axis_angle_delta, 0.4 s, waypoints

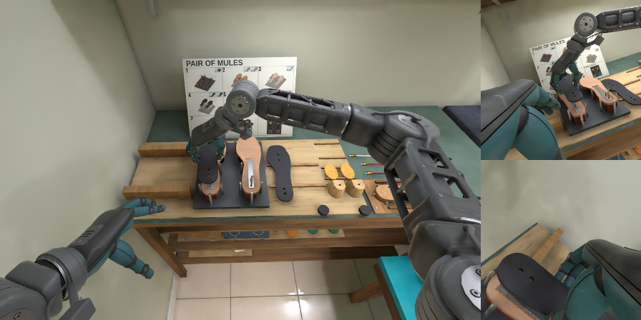R 580 -300 1019, 4 -3 -100, 65 76 1, 47, tips 16 15 124, 24 78 125, 6 77 125, -10 43 55. L 437 -51 1107, -14 -39 -91, -70 69 -18, 96, tips 15 12 123, 21 -106 124, 4 -106 125, -13 -107 122. Head -46 50. Camera 213 -56 1522, 44 -46 -77, -72 -69 0

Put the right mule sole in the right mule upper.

right position: 0.0 0.0 -0.4; rotation: -0.67 -0.74 -0.10 0.1; gripper: 3.3; thumb: 0.4 4.6 -1.7; index: -0.2 -2.5 -0.6; middle: -0.1 -2.4 -0.8; ring: 0.0 -0.1 0.1
left position: 0.0 0.0 0.0
head: 0.1 0.0
